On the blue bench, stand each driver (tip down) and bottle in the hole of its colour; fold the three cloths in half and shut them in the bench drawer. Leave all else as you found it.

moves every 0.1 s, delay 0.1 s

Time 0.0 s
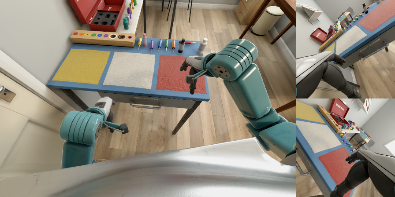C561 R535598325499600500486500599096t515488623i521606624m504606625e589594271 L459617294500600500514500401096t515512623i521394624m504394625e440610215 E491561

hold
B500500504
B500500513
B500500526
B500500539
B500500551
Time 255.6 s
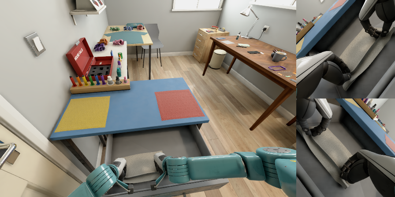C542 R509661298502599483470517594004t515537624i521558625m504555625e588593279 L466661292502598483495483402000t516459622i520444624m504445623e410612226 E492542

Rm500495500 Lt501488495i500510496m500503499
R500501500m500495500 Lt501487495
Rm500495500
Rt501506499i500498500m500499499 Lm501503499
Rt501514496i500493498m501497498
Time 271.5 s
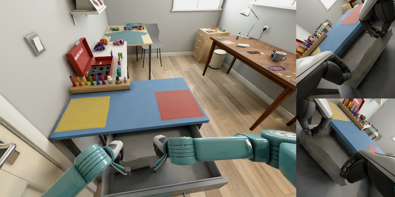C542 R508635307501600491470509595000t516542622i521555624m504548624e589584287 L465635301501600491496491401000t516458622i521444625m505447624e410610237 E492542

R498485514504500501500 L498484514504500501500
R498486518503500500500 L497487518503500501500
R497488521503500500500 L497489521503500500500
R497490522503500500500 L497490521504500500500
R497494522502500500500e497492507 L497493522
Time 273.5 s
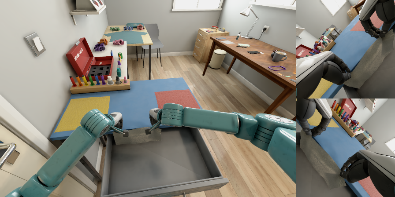C542 R504627337500600500470500595000t516542622i521555624m504548624e583577295 L461627331500600500496500400000t516458622i521444625m505447624e414604256 E492542

hold
hold
hold
hold
hold
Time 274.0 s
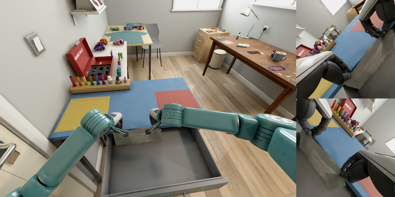C542 R504627337500600500470500595000t516542622i521555624m504548624e583577295 L461627331500600500496500400000t516458622i521444625m505447624e414604256 E492542

hold
hold
R500502499 L500501499
R500503498 L500503498
R501505496 L501506496
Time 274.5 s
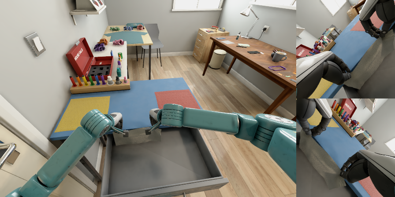C542 R504627336500600500470500595000t516542622i521555624m504548624e583577295 L461627331500600500496500400000t516458622i521444625m505447624e414604255 E492542

R501506494 L501507494
R501507492 L501507492
R501507490 L501506490
R502507488 L502506488
R502506486 L502506487
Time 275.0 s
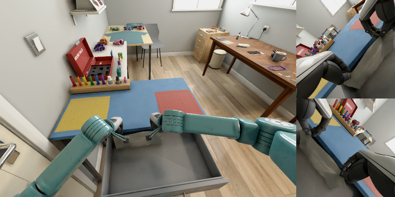C542 R505630332500600500470500595000t516542622i521555624m504548624e584579293 L462630327500600500496500400000t516458622i521444625m505447624e414605252 E492542

R502506487 L502506487
R502507487 L502506487
R502507488e503502498 L501507487
R502508487 L501508488
R501508488 L502509488e496502491
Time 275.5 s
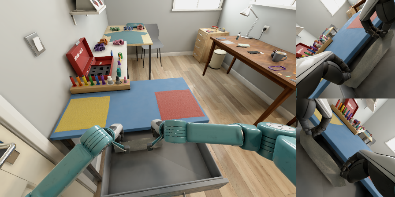C542 R506634325500600500470499595000t516542622i521555624m504548624e586581291 L463633320500600500496500400000t516458622i521444625m505447624e412608246 E492542

R501509488 L502509488
R501510488 L501510488
R502511488 L502511488
R502511488 L502511488
R502510488 L502511488
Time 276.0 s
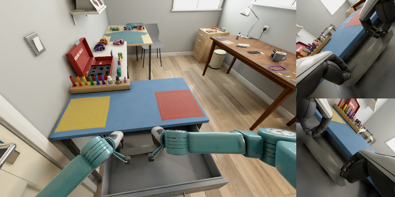C542 R506639319500600500470500595000t516542622i521555624m504548624e587584288 L464639313500600500496500400000t516458622i521444625m505447624e411609241 E492542

R502511489 L501511489
R501511490 L501511490
R501512489 L501511490
R501512490 L502512489
R502512490 L502512490
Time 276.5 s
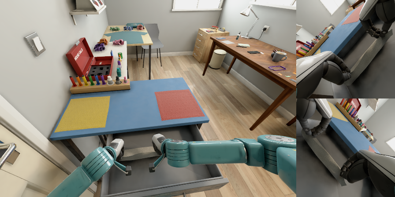C542 R507645313500600500470500595000t516542622i521555624m504548624e588587285 L464645308500600500496500400000t516458622i521444625m505447624e410611235 E492542

R502512490 L501512490
R501512490 L501512491
R501511491 L501512491
R501510493 L501511492
R501511494e500502498 L501510493
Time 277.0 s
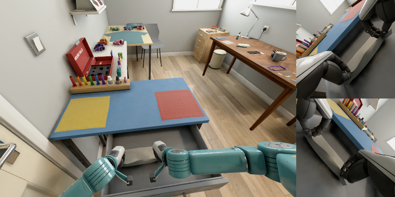C542 R508651308500600500470500595000t516542622i521555624m504548624e588591281 L465651303500600500496500400000t516458622i521444625m505447624e410612230 E492542

R501510494 L501510494
R501509494 L500509495
R500508495 L501508496
R500506497 L501505497
L501503498
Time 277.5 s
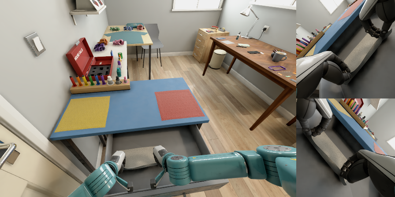C542 R508656306500600500470500595000t516542622i521555624m504548624e588592280 L465656300500600500496500400000t516458622i521444625m505447624e410612226 E492542

L500501499
R500500500
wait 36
R500503499 L500503500
R500506498 L500506499
R500508498 L500508498
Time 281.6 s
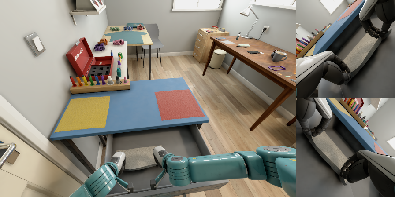C542 R508657305500600500470500595000t516542622i521555624m504548624e588593279 L465657300500600500496500400000t516458622i521444625m505447624e410612225 E492542

R500508498 L500508498
hold
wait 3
Lt502486495
Rt500510496i499494498m500498498 Lt501490496i500508497m500501499
Rt499499500i499502500m500507500 Lt500501499i500500499m500495500
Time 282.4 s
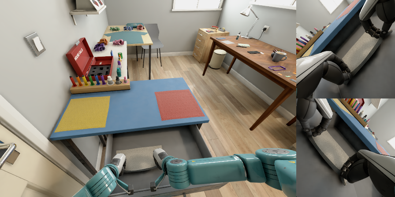C542 R508659304500600500470500595000t516542622i521555624m504548624e588594278 L466659299500600500496500400000t516458622i521444625m505446624e410612225 E492542

Rt499489502i500509501m500515501 Lt500511502i500493501m500490501
Rt499486502i500510501m500513500 Lt499514502i500491501m500490501
Rt499487502m500512501 Li500491501m500493501
Rt500494501m500506501 Li500496500
Rt500498500 Lt500502500
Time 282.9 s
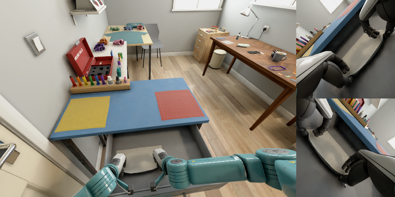C542 R508659304500600500470500595020t515529625i521565625m504564625e588594278 L465659299500600500496500400021t515471624i521435625m504435625e410612225 E492542

hold
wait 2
R500498500t500499500 L500498499m500499500
R500495500i500501500m500501500 L500495499t500501500i500499500e497499503
R501491499 L500491499
R500488498t500498500i500502500m500502500 L500488499t500502500i500498500m500498500
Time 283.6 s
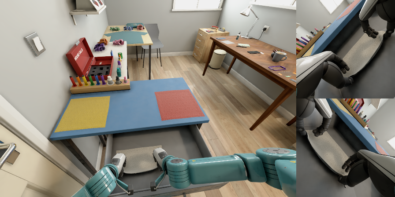C542 R508658304500600500470500595023t515528624i521566625m504566626e588594278 L465658299500600500496500400023t515472624i521434625m504434625e409612225 E492542

R500487499 L500487499
R500485500t500497500i500502500m500502500 L500485500t500503500i500497500m500497500
R500482502i500502500m500502500 L500482502
R500479504t500498500i500502500m500502500e501491509 L500480504t500503500i500497500m500497500
R499478506t500497500i500503500m500503500 L499478506t500503500i500497500m500497500
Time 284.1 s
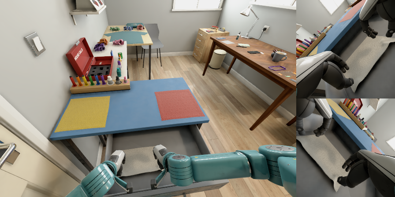C542 R508649304500600500470500595029t515525624i521569625m504569626e589592280 L466649299500600500496500400029t515475624i521431625m504431625e409612227 E492542

R499477509 L499476509
R498477514t500496500i500504500m500503500 L498476514t500503500i500497500m500497500
R497477518t500498500i500502500 L498478518t501503500
R497479521t500496500i500504500m500504500 L497479521t501504500i500497500m500497500
R497480522t500498500i500502500m500502500 L497479522
